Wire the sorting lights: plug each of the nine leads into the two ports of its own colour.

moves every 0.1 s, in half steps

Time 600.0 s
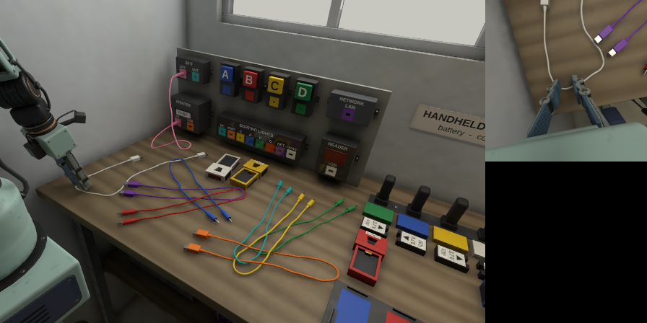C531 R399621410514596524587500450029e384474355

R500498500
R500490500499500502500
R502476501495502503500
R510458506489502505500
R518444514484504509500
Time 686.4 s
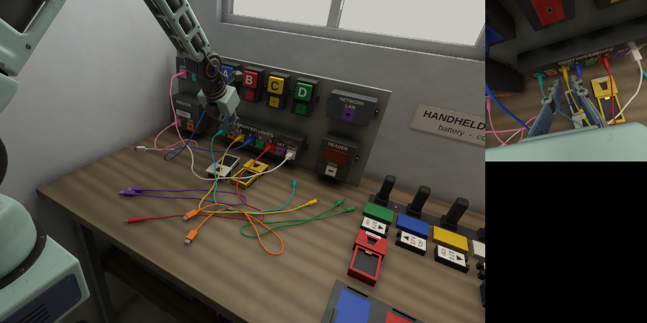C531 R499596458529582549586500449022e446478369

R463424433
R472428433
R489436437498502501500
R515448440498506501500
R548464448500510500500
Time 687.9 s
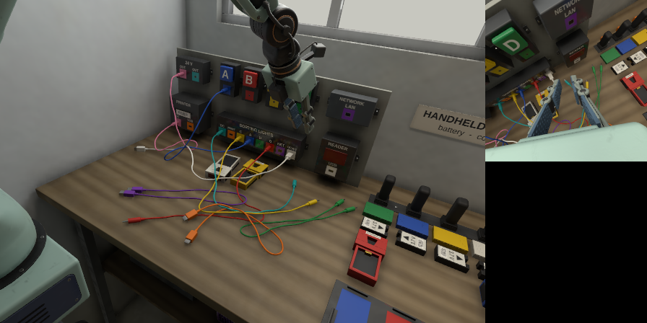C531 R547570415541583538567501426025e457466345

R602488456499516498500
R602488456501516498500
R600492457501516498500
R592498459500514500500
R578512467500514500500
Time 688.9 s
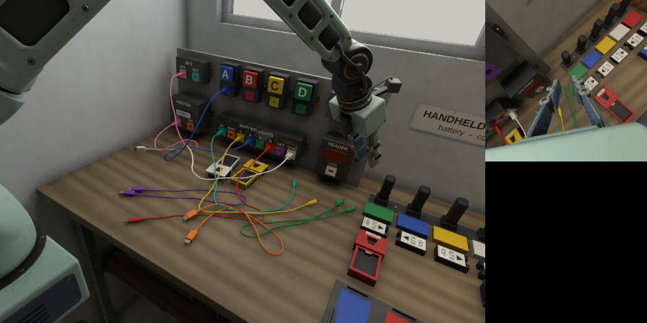C531 R583584399550582528548501412028e478483350

R498590499500508500500
R498590501500506500500
R500582500500506500500
R500570500
R500556500500502500500
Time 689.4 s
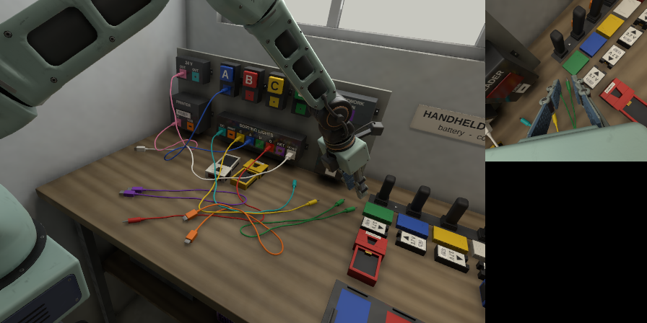C531 R583607399551582524543500410028e484494355

R499536498
R498520501
hold
hold
hold
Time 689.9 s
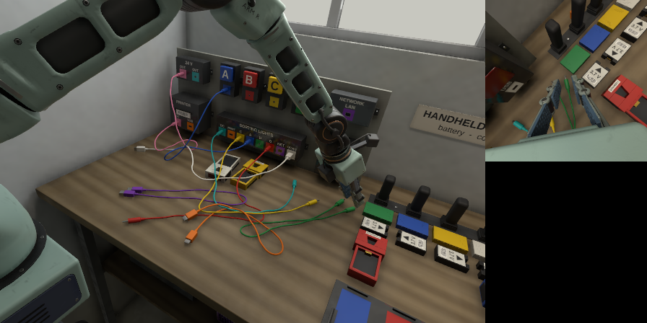C531 R583612399551582524542500409028e486497356

R500500500
R500504500500500500495
R501514502
R499524502499500498493
R499530502
R499530502
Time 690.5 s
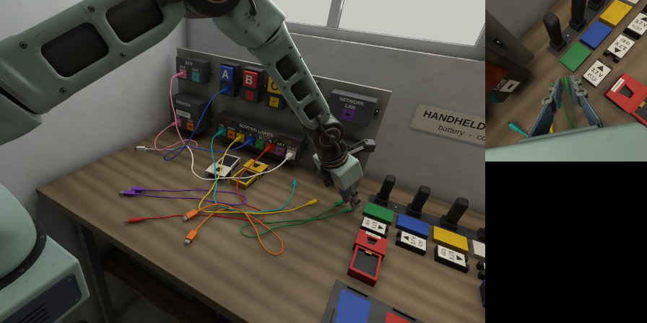C531 R583617400552582524542500409020e487499357

R501524502
R500520500
R500516500
R500514500
hold
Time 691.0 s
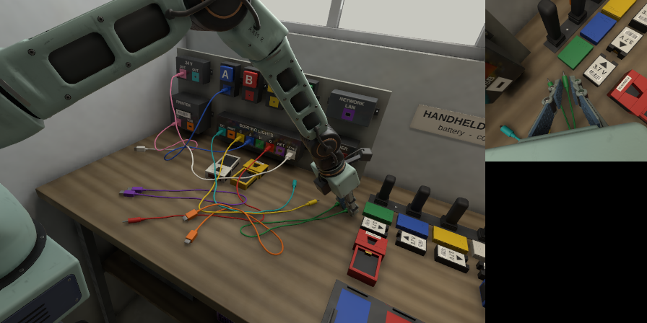C531 R583622400552582524542500409020e489503357

hold
R500506500501500502490
R500506500501500502490
R498506501500500500481
hold
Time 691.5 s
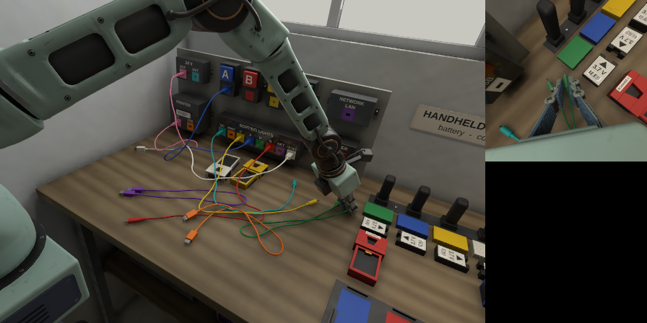C531 R583622400552582524542500409012e490503357

hold
hold
hold
hold
R498494501
R496482499
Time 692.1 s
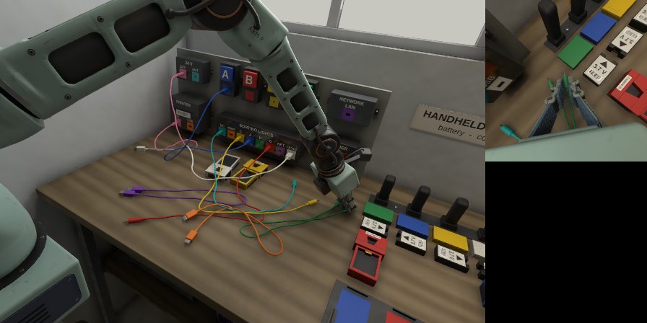C531 R582621400552582524542500409011e489502357

R490460492500498500500
R480440489500494500500
R471422483501488502500
R462416481499484502500
R450424491498482501500
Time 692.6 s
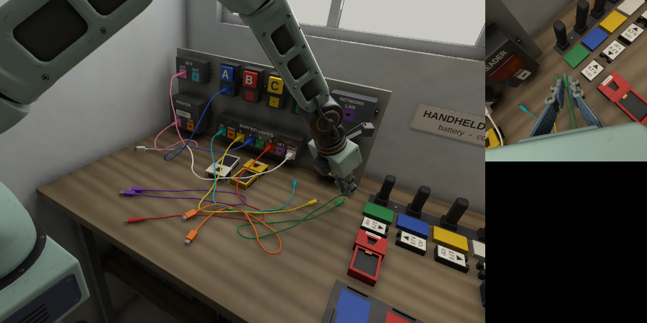C531 R575603396550582529551500414011e484487348

R438436506500480500500
R426450526501478502500
R421462544499478502500
R414474556499478502500
R411480561500478500500
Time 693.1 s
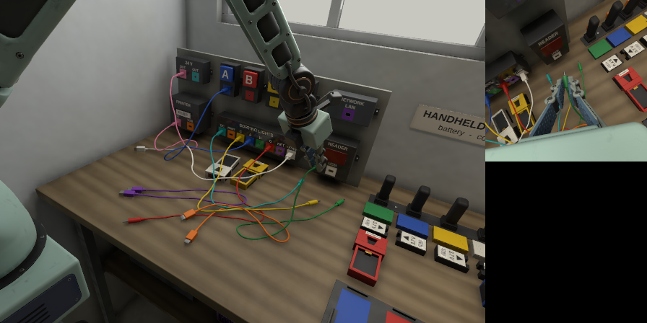C531 R553591407542582538567500426011e474474341

R415486562500480500500
R414496566501478502500
R413506571501478502500
R415512570500478500500
R418518572500478500500
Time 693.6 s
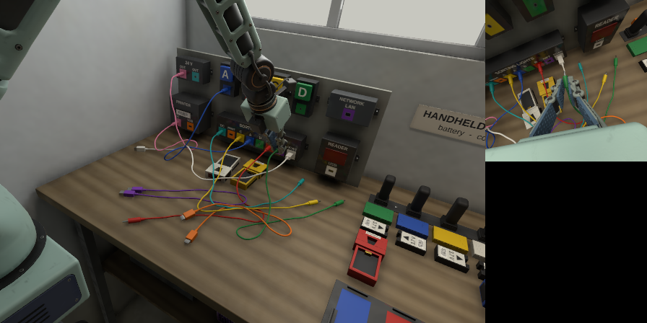C531 R530592425534582546581500441011e466471345

R422524571501480502500
R436530569501484502500
R446534568500488500500
R464540566500494500500
R481542559500498500500
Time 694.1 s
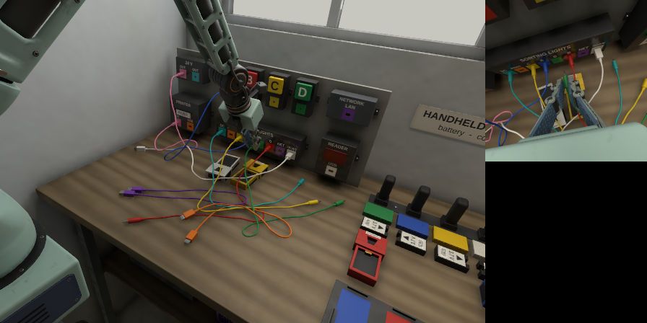C531 R516601444528583549587500450011e464477358

R495538549
R502528537
R506516521
R506508513
R503504505
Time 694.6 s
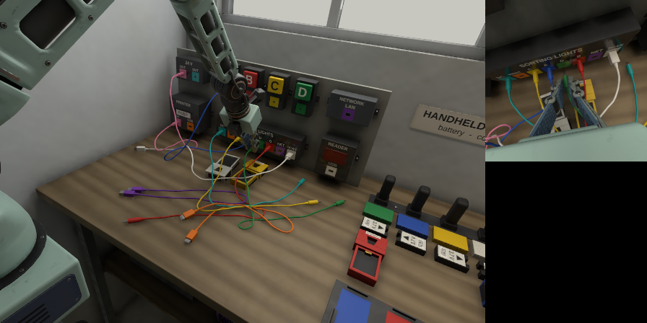C531 R516607451528583549587500451011e464485366

hold
hold
hold
R503498503
R508498506
R508500508
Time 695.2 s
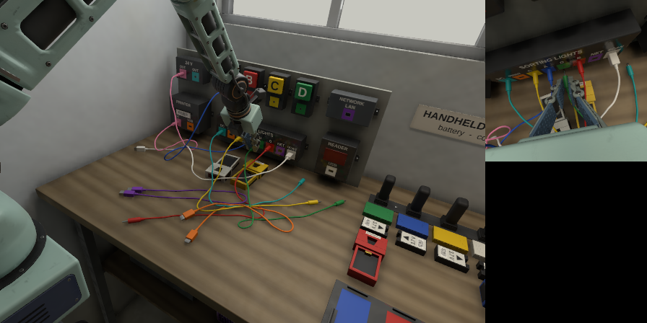C531 R517607452528583549587500451011e465485367

R508500508
R506498509
R506500509
R506500509
R507500511502500499500
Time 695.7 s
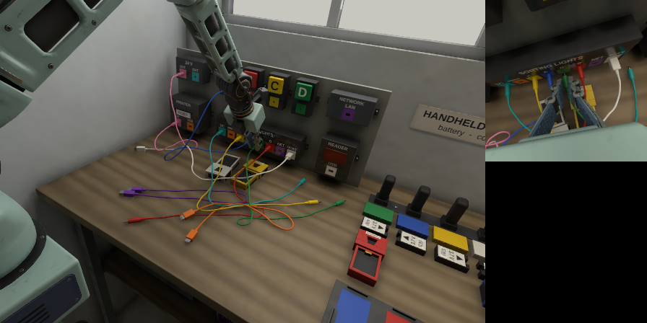C531 R519607454528583549587500451011e465487368

R505498511
R507498511
R507498512
R507496512503500497500
R508496514
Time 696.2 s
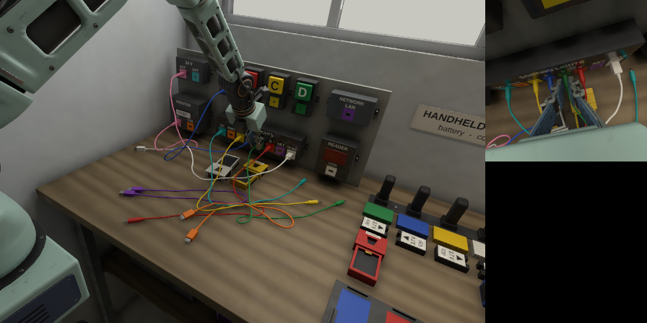C531 R520607456528583549587500451011e466488369

R511496518
R511494520505500497500
R511494520
R512492522507500496500
R515492527
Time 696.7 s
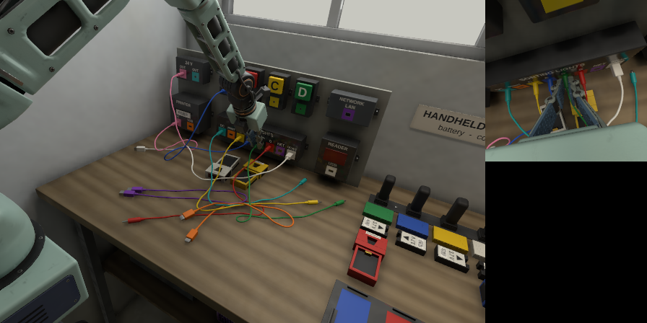C531 R521607457528582549587500451011e466489369

R518490530509500495500
R501504502500500500500
hold
hold
hold
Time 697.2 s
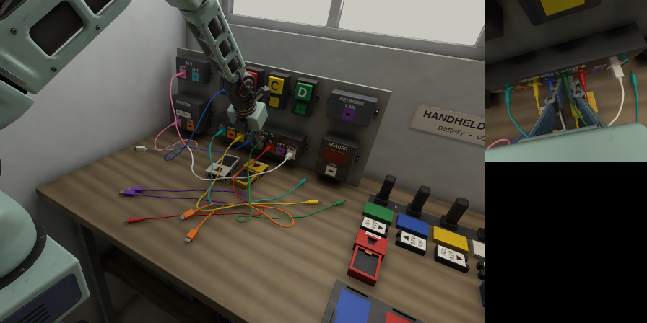C531 R521607458528582550587500451011e466489370

hold
hold
R499504498498500501511
hold
R499502498
hold
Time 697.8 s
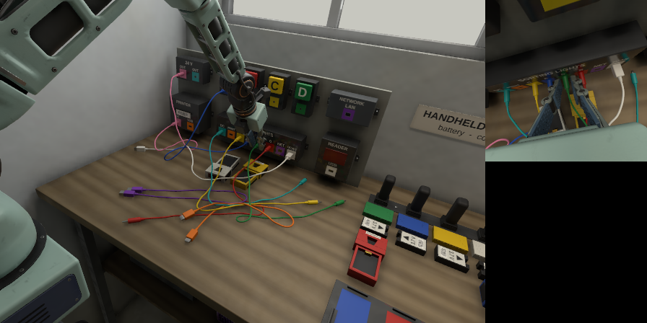C531 R521608457528583549587500451022e466489370

R497496497
R494490493
R492484486497498503500
R487478475489494507500
R481480466484484509500
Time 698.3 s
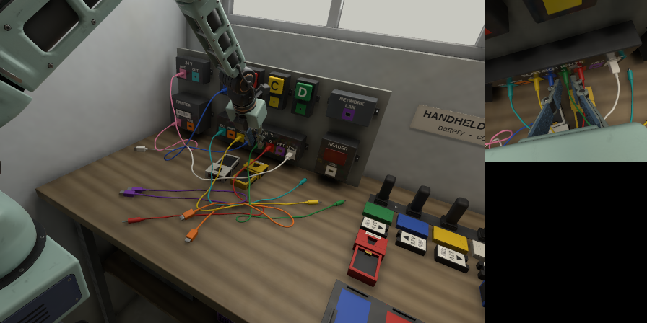C531 R519604454525585547588500453022e465486367

R474486457479470508500
R470494448479452508500
R464502441485434504500
R462508434490422503503
R459510432492418502500
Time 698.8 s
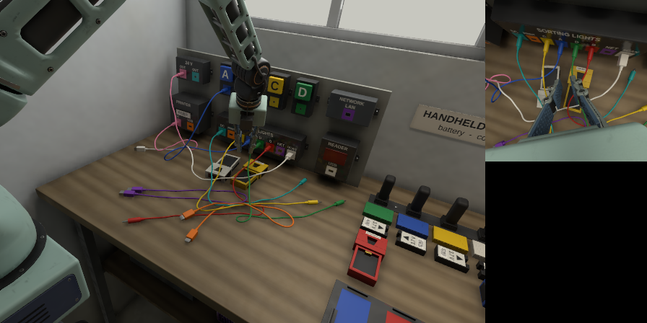C531 R510603439500592539600499501022e476483353

R457510433494416500500
R457510433496416499500
R459510430496416499500
R459510432495416497500
R459512432495416497500
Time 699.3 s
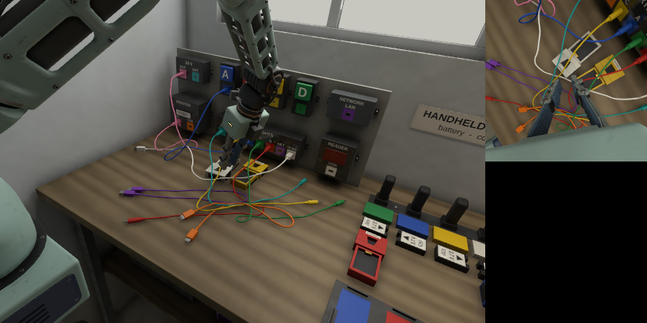C531 R498605421477594524570499572025e486486341

R459512430495418497500e510504489
R461510430497416495503
R459510430498416494500
R460510430499416496500
R461510432499418496500
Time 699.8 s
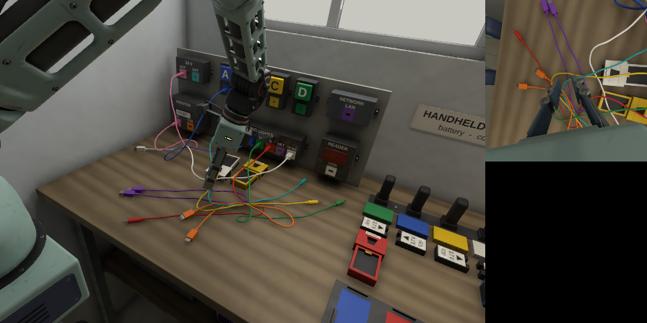C531 R487608401471596500498499600028e487485337

R463510438498422501500
R466510443494430510500
R475512455489444522500
R484512471481462530500
R490512484477478531500
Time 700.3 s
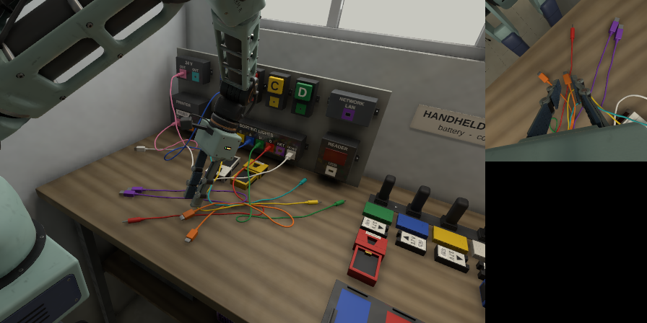C531 R480611388467592479445500584028e492491339

R495510495482490526500
R498506499488496516500
hold
hold
hold
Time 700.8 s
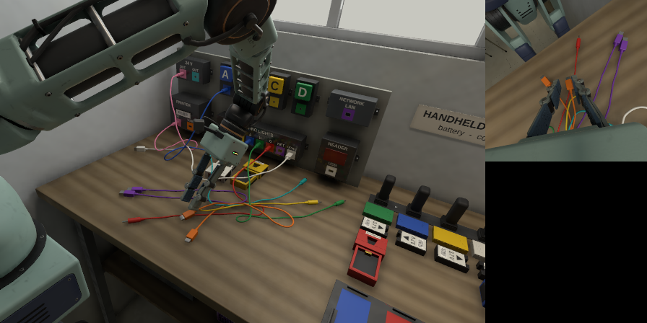C531 R479612387455582465439500579028e496501344

hold
R499514502501498502500
R499528504501496502500
R499536504500494500500
R501534504
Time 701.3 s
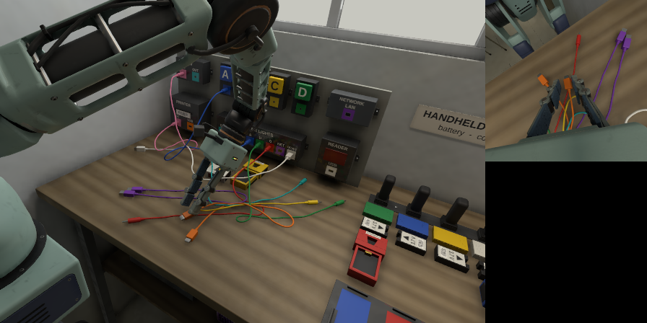C531 R479617388456582464437500578028e497505346

R501528502500498500500
R500522500
R500514500
hold
R500506500500500500490
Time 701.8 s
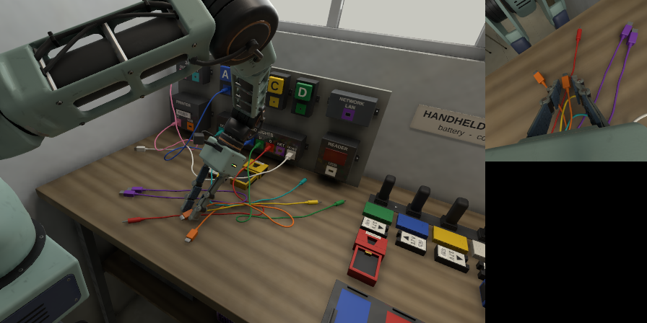C531 R478622388456582463436500577028e498508348

R500506500500500500490
R500506500502500499490
R500506500502500499490
R500504500500500500491
R500504500500500500483
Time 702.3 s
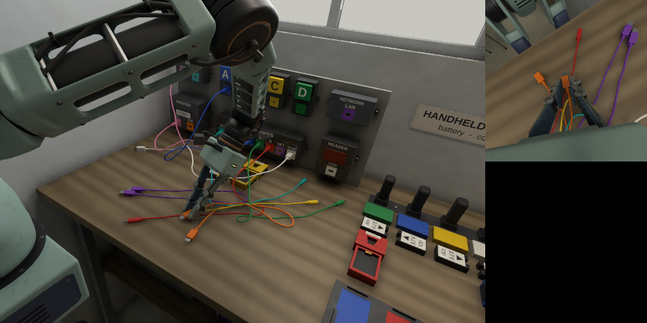C531 R479622388456582463436500577016e498508348

hold
R500504500
hold
hold
R501496502
R501484504500504500500
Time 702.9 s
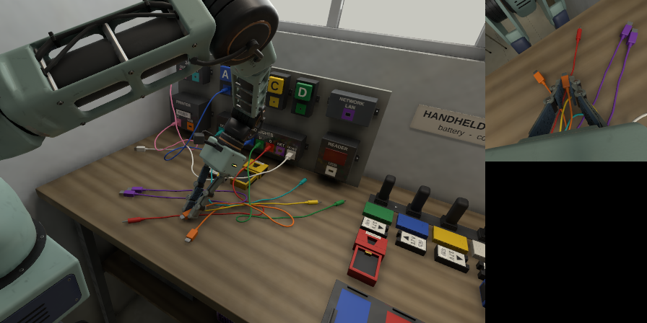C531 R479621388456582463436500577016e498508348

R503466510500512500500
R504454515500524500500
R505446526500542500500
R505442534501558502500
R505444540501570502500
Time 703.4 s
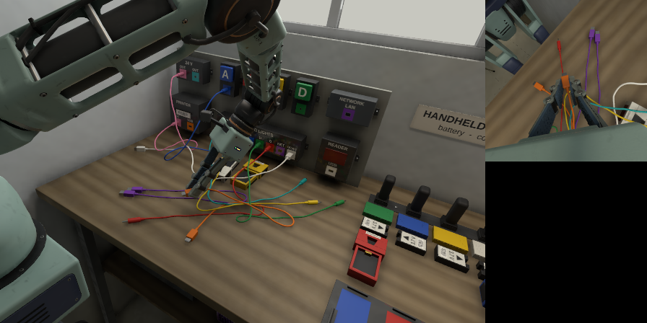C531 R480608395445582482469500595016e497500341

R504444545499578502500
R504446547499580504500
R505446548501580504500
R507450548502580501500
R507458550502580501500
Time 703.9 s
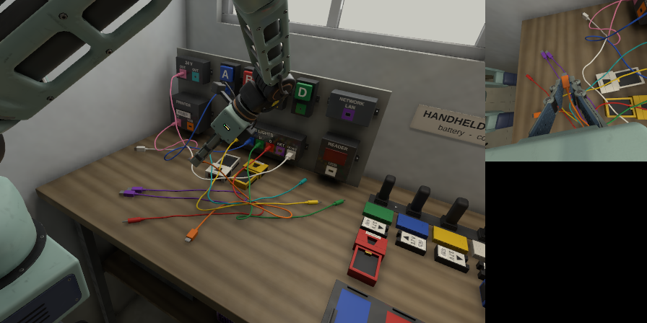C531 R481593408447581526543500590016e491486327

R509470556501580502500
R512482561501580502500
R514494567502580501500
R514502569502580499500
R514506569502578499500
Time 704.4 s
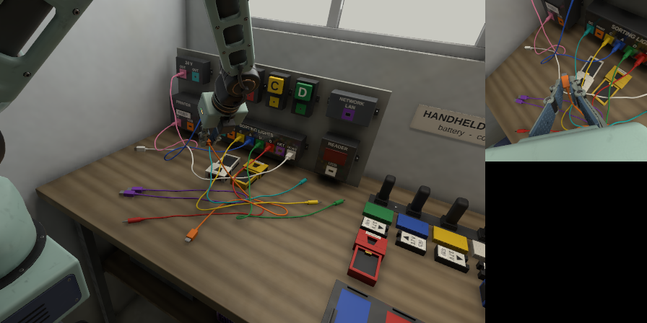C531 R485591426479580556594500534016e481475325

R516508568502578499500
R515508564502576499500
R513506565502574499500
R509510566501568498500e427492598
R508516570501562498500e427506605
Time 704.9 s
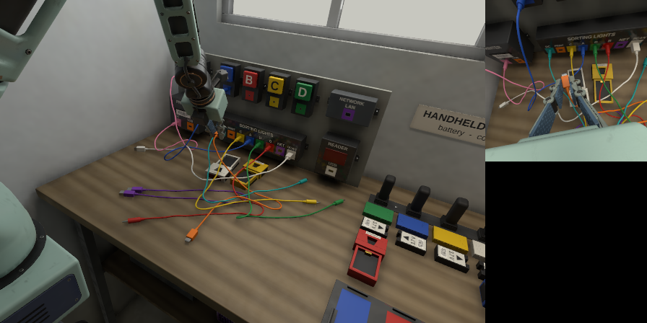C531 R489593443520579558594501466016e467471344

R504526567499546498500e445522597
R500534570499530498500
R499542566499514498500
R498544561
R502538553
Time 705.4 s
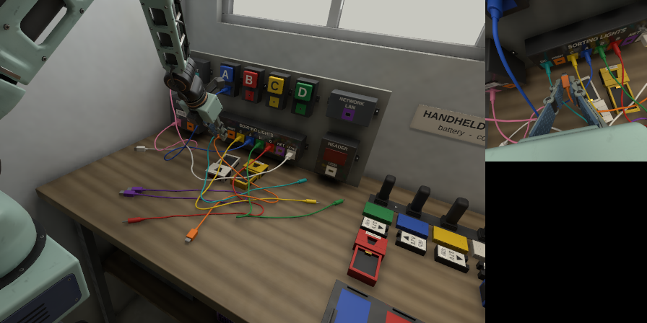C531 R490603460532579552585500448016e460480365

R505532542
R503520528
R502512516
R502504508
R501502504
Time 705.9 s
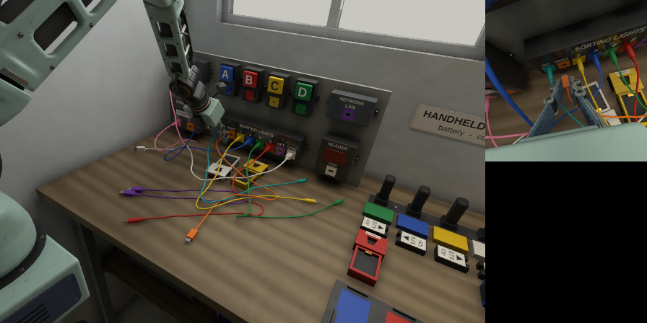C531 R491607466532579553586500448016e461487371

hold
hold
hold
R502500501
R507498504
R508500508
